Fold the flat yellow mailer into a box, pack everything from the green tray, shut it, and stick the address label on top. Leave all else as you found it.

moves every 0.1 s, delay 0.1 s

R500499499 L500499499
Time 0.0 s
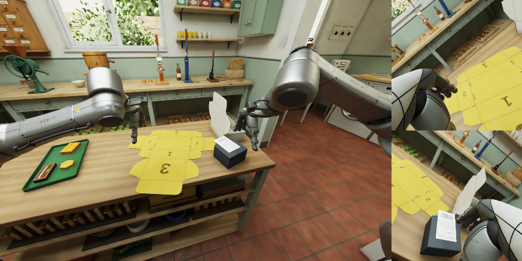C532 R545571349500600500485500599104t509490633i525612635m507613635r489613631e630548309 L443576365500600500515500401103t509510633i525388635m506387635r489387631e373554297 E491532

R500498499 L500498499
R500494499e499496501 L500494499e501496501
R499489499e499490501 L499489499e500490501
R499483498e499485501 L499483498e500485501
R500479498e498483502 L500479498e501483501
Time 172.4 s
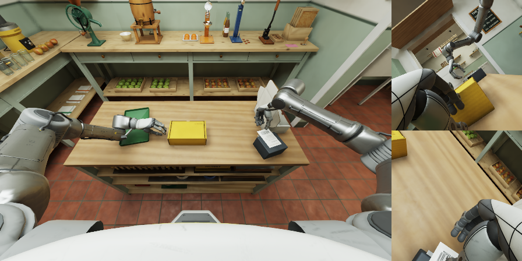C552 R593642366513591462471541587036t514524634i525577635m506577636r488577631e637585286 L450661367567574500426567500021t515468634i525431636m507431636r489457571e384581311 E500552

R503514496
R503517496
R502517496
R501515496
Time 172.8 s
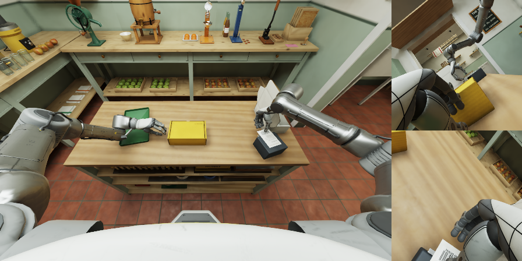C552 R594648365513591461471541587036t514524634i525577635m506577636r488577631e637587285 L450661367567574500426567500021t515468634i525431636m507431636r489457571e384581311 E500552

R501512494e500503498
R503507489
R505501485t501503500i500498500m500497500r500498500
R504493488t500502500i500499500m500499500r500496500 L500499498
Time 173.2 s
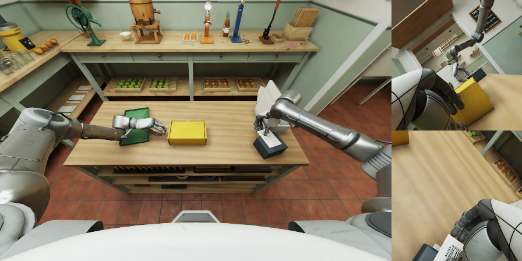C552 R595652362513591462471541587036t514524634i525577635m506577636r488577631e638588282 L450661367567574499426567500021t515468634i525431636m507431636r489457571e384581310 E500552

R501488495t501507499i500497500m500498499r500494500
R499491500t500502500i500499500m500498500r500499500
R499496502t501504500i500496500m500494500r500498500
R499499502t500503500i500493500m500495500r500495500
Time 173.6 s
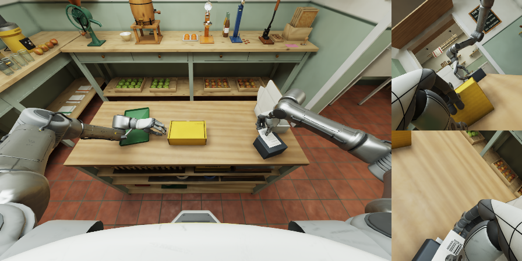C552 R596649361513591462471540587029t515529634i524574635m506574636r488573631e640587281 L450661367567574500426567500021t515468634i525431636m507431636r489457571e384581311 E500552

R499499501t501504500i500495500m500494500r500495500
R499499501t501504500i500495500m500494500r500495500
R499499502t501504500i500495500m500495500r500495500
R499500502t501504500i500495500m500494500r500495500
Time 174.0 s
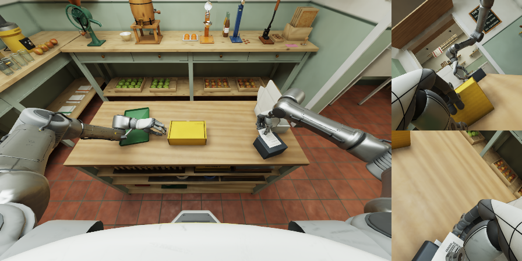C552 R595649362513591462471541587017t516534634i525568635m506566636r488567631e639587281 L450661367567574500426567500021t515468634i525431636m507431636r489457571e384581311 E500552

R498500501t501504500i500495500m500494500r500495500
Rt501504500i500495500m500494500r500495500
Rt501504500i500495500m500494499r500495500
R500499499t501504501i500494500m500495500r500495500
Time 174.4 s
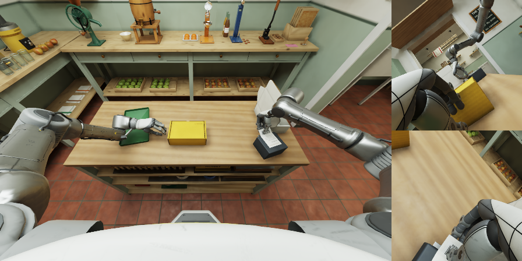C552 R595649362513591462471541587005t517538634i525561636m506559636r489561632e639587282 L450661367567574500426567500021t515468634i525431636m507431636r489457571e384581311 E500552

Rt500499500i500494500m500497500r500495500
Rt500506498i500497499m500499499r500494500
Rt501515494i499494496m500497497r500497499
Rt502522491i498493495m500496497r500496498 L500499499
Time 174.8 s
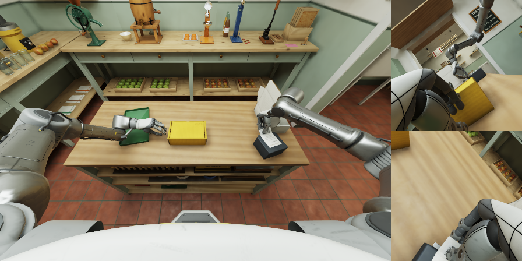C552 R595649363513591462471541587001t517539634i525556635m506555635r488556632e639587282 L450661367567574500426567500021t515468634i525431636m507431636r489457571e384581311 E500552

Rt502520492i498494497r500496498
R500498499t502519493m499495498r500496498
R499489497t501518493i499494498
R499479494t501518493
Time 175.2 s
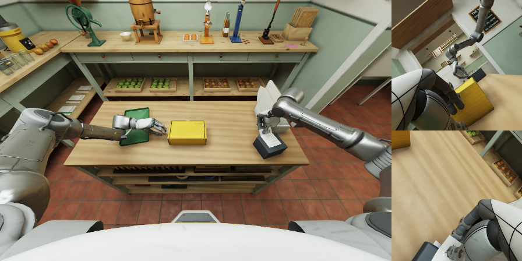C552 R595649362513591461471541586000t517541634i524555634m506555634r488556632e639587282 L450661367567574500426567500021t515468634i525431636m507431636r489457571e384581311 E500552

R498473491t501518493m500496498
R497473487t500515495i499494498m500495498
R497475485t500514495
R497476484t500513495i499492497
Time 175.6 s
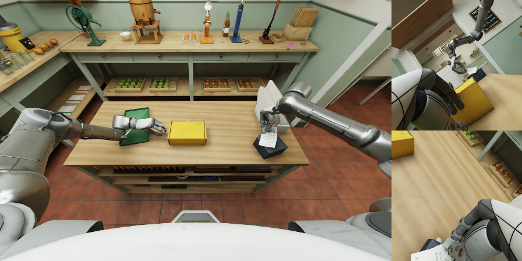C552 R594639358513592462471540587000t518545633i524556635m506554634r488552630e642582280 L450661367567574499426567500021t515468634i525431636m507431636r489457571e384581311 E500552

R496477484t500514494i499491496m500494497
R495477484t500514494
R494477484t499514495
R493478484t499513495
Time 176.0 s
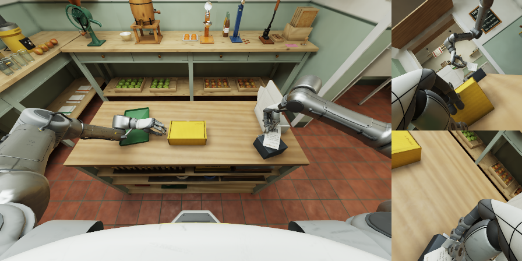C552 R592629352513592462471540587000t518545633i525555634m506553634r488552630e645576277 L450661367567574499426567500021t515468634i525431636m507431636r489457571e384581311 E500552

R491478484t499513495
R489479484t499513495
R488479485t499513495
R488481485t499513495
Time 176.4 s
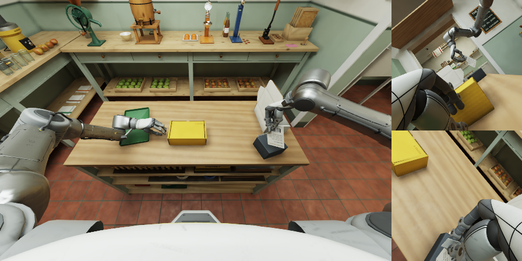C552 R588620345513592462471540587000t518545633i525555634m506553634r488552630e647571275 L450661367567574499426567500021t515468634i525431636m507431636r489457571e384581311 E500552

R493488490t499513495
R497495496t499513495
Rt498510496i498493498m500496498r500501500
Rt498507497i498495498r500501501
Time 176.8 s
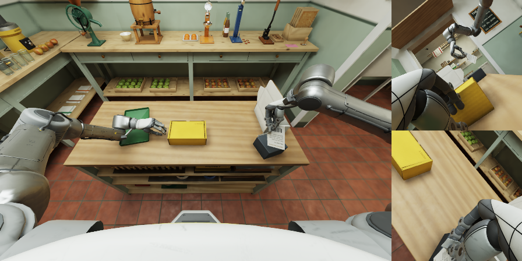C552 R586616342513592462471540587000t518545633i525555634m506553634r488552630e648569275 L450661367567574500426567500021t515468634i525431636m507431636r489457571e384581311 E500552

R497499500500501501500t498507497i498494498 L500497499500500502500t500501500i500499500
R479499505502505504500t498508497 L498488500499500508500t499504500i500496500m500496500
R460500511505509506500t498509497r500499500 L496479501498500515500
R450501513506511508500t497509497 L496476502498501519500
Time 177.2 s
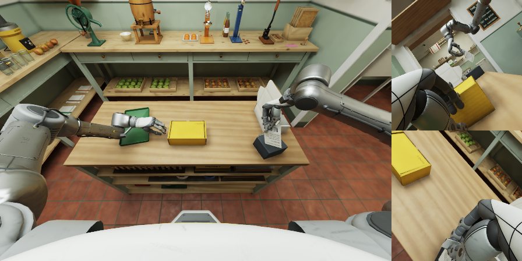C552 R580616344508593463474538589000t518544633i524555635m506553634r488553631e647570277 L449658367561579499421561500025t515470634i525429636m507429636r489457571e383578311 E500552

R448502513507512509500t498511496i499493497 L498478501498501520500e501452512
R448502513507512509500t498513496m500495498r500499499 L500481501498501520500
R449502513507512509500t498514494i498491496m500495497r500498499 L502484500498501520500
R449501514507512509500t498514495r500499500 L502486500498501520500e511467510
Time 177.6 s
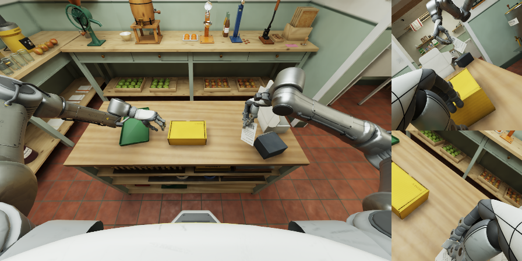C552 R558617351491595472486527595000t518545633i525555635m507553635r488552630e638582287 L448651368536593496407536499029t515472634i525427636m507427636r489457571e381557314 E500552

R448502513506512509500t498514494m499494496 L503486500497501520500e513474510
R448502513506512509500t498514495 L504485500497501520500e516475511
R449502513507512509500t498514495r500499500 L505484500497502519500e520473512
R449503512507512508500t497514494 L505483500498501519500e523474513
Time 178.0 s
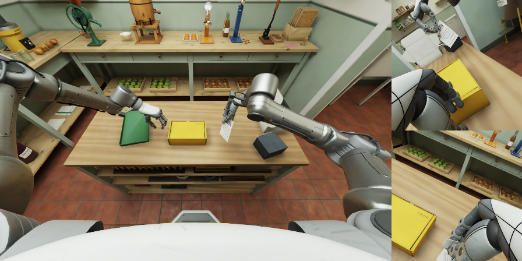C552 R535618357474595483500518598000t518545633i525555635m506553634r488551631e624594298 L448646368507599492400507500029t515472634i525427636m507427636r489457571e386544318 E500552

R449503512507512508500t497514494 L505484501498501519500e526475513
R449502512507512509500t497514494r500499500 L503489500498501512500
R449503513507512509500t497514494
R448503513507512509500t497514494
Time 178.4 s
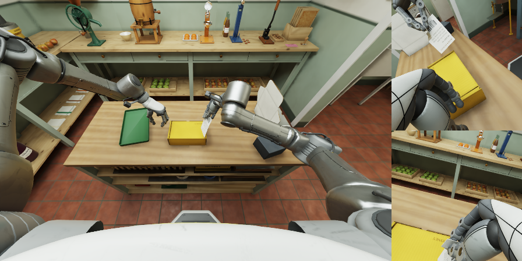C552 R515619363462593496514510598000t518545633i525555635m506553634r488550630e605605305 L449641369487599490401487501029t515472634i525427636m507427636r489457571e394533322 E500552

R447503512507512508500t497514494r500499500 L499500499500500500500
R448503512507512508500t497514495e450515507
R452503512507511508500t497514495e454512505
R471502507505507506500t496514495e471507502
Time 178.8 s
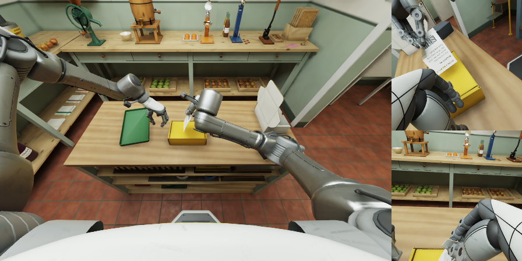C552 R490620370451586513532503595000t518545633i525555635m506553634r488549631e585614309 L449641369486598489401486501029t515472634i525427636m507427636r489457571e395533322 E500552

R491501502t496514494
Rt496511496i498493498m500495498
R503500499t495508497i499494498
Rt495508497
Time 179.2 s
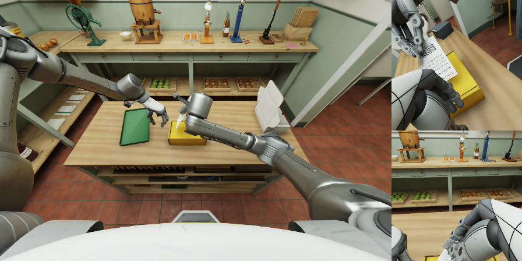C552 R485621372449584518536502593000t518545633i524555635m506553634r488549630e577615310 L449641369486598489401486501029t515472634i525427636m507427636r489457571e395533322 E500552

Rt495509497
Rt495509497
Rt495509497
Rt495510497
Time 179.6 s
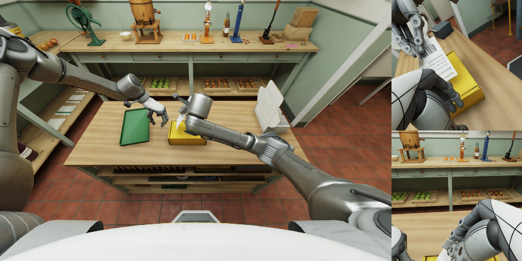C552 R485621372449584518536502593000t518544634i525555635m507553634r488549630e577615310 L449641369486598489401486501029t515472634i525427636m507427636r489457571e395533322 E500552

R502499499t495510497
Rt495510496
Rt495510496
R501505498500500502500t495510496
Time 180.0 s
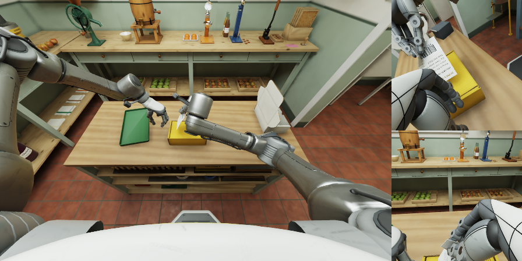C552 R485621372449584518536502593000t518545634i525555635m507553635r488549630e577615310 L449641369486598489401486501029t515472634i525427636m507427636r489457571e395533322 E500552

R502516498500500505500t495510496
R503524499500500507500t495510496
R506525499500500508500t495510496m499494497
R510523499500500507500t495510497
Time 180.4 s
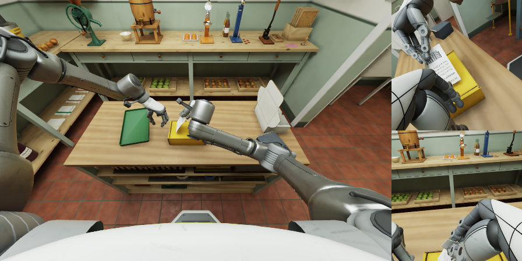C552 R485628372443580518535505593000t518545633i525555635m507553635r488549630e579620305 L449641369486598489401486501029t515472634i525427636m507427636r489457571e395533322 E500552

R515521499500500505500t495510497e517510483
R517520499500500504500t495510496e518507484 L508500499e503507503
R518520498500500504500t495510496e518507484 L522503499e508512507
R518520499500501505500t495510496e517508482 L532506499
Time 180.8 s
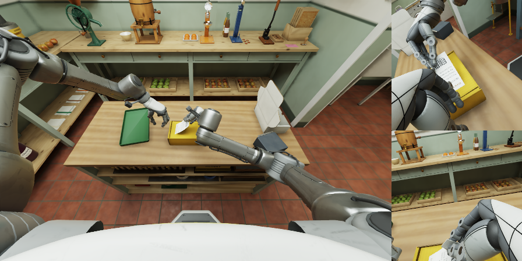C552 R491637372437576517535508593000t518544634i525555635m506552635r488549630e586625297 L451641369486598489401486501029t515472634i525427636m507427636r489457571e395534322 E500552

R517521499500501505500t495510496 L536506499
R514516499500500504500t495510496 L536506499
R507507499t495510496 L535506499
Rt495510496 L528508499
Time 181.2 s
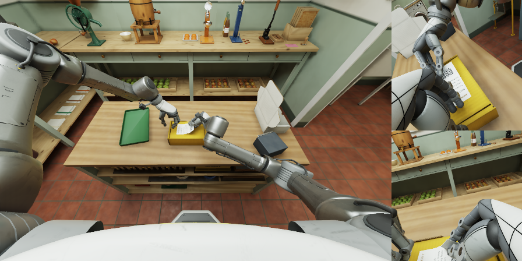C552 R496645372433572517535510593000t518544634i525555635m506552635r488549630e592628290 L465644369486598489401486501029t515472634i525427636m507427636r489457571e402537327 E500552

Rt495510496 L517512499
Rt495510496 L507514499
Rt495510496 L502513499
Rt495510496 L500508499
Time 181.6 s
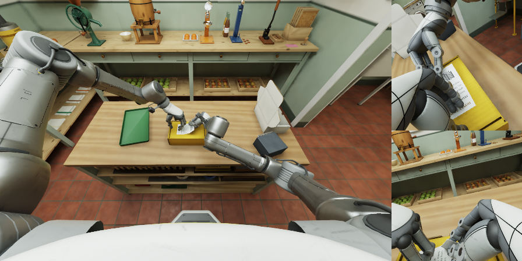C552 R496645372433572517535510593000t518544633i525555635m506552634r488549630e592628289 L472649369486598489401486501029t515472634i525427636m507427636r489457571e408542330 E500552

Rt495510497 Li500499500
R500500499t495510497 Lm500497501
Rt495512496i498493498 Lm500496501
Rt495510496i498494498
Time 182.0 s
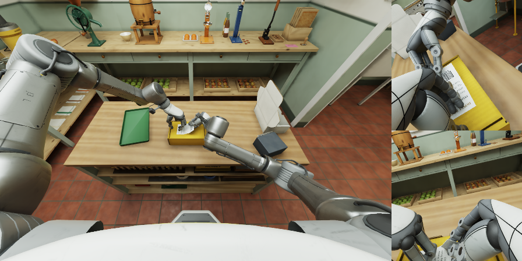C552 R496645372433572517535510593000t518545634i525555635m506552635r488549630e592628290 L472650369487599489401487501027t515472634i525428635m507429634r489457571e408543330 E500552

Rt495510496 Li500497501m500495502
Rt495510496i499493497
R500499500t495510496 Lm500495502
Rt495510496 Li501497501m499494503
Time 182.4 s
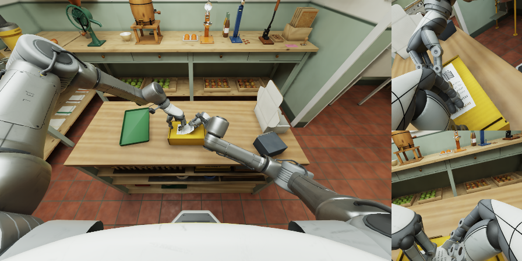C552 R496645372433572517535510593000t518545634i525555635m506552635r488549630e592628290 L472650369487599489401487501028t515472634i525428635m507428634r489457571e408543330 E500552

Rt495510496i498494498 Li501496501
Rt495510496
Rt495510496 Lm500493503
Rt496508497i499495498m500496498
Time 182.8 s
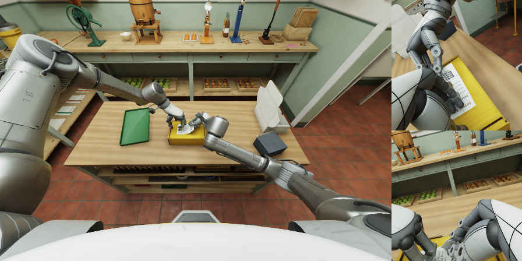C552 R496645372433572517535510593000t518544633i525555635m506552634r488549630e592628290 L472650369487599489401487501028t515472634i526427635m506428635r489457571e408543330 E500552

Rt499503499i500498499m500499499
Rt500499500i500501500m500501500 Li501495501m500492503
Rr500501500
Rt500499500i500501500m500501500r500502500
R500499500t500499500i500501500m500502500 Li500495500m500492503
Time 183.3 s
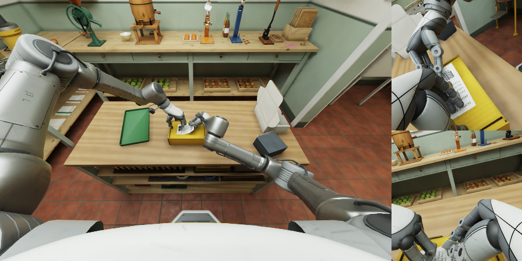C552 R496645372433572517535510593000t517543634i525556636m506552634r488549630e592628290 L472650369487599490401487501028t515472634i526427635m507428635r489457571e408543330 E500552

Rt499496500i500503500m500504500r500504500
Rt499491500i501512500m500510500r500508500 Lm500491503
Rt498485501i500512500m500518502r500516501
Rt497482500i500510499m500518501r500513501
